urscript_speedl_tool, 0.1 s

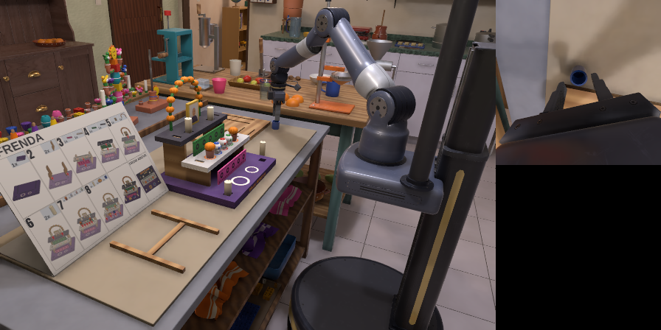R 147 524 1595, 0 100 0, 10 0 -100, 51. Base. Camera 595, 2 44 90, 100 -4 0

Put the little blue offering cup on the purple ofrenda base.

speedl(in_tool([0.004, 0.003, 0.102, 0.00, 0.00, 0.00]), a=5)
rq_move(138)
set_base([0.000, 0.000, 0.00])
